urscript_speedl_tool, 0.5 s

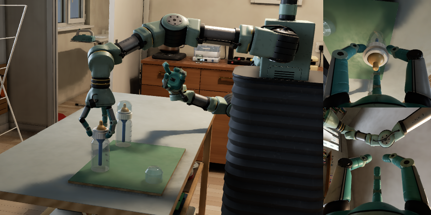R 46 260 1701, -20 -54 -82, 45 -79 41, 30, tips 0 -23 146, 20 11 146, -20 12 146. L -180 424 1373, 1 100 -1, -93 0 -37, 53, tips 0 32 145, 31 -18 146, -30 -19 146. Camera 565, 1 23 97, 100 -5 0

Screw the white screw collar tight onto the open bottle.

speedl(in_tool([0.000, 0.000, 0.000, 0.00, 0.00, 0.00]), a=5) # right
rq_move(201) # right
set_thumb([0.000, 0.000, 0.000]) # right
set_index([0.000, 0.000, 0.000]) # right
set_middle([0.000, 0.000, 0.000]) # right
speedl(in_tool([0.001, 0.001, -0.005, 0.00, -0.02, 0.00]), a=5) # left
rq_move(149) # left
set_thumb([0.000, 0.064, 0.026]) # left
set_index([0.084, -0.045, 0.047]) # left
set_middle([-0.085, -0.044, 0.046]) # left
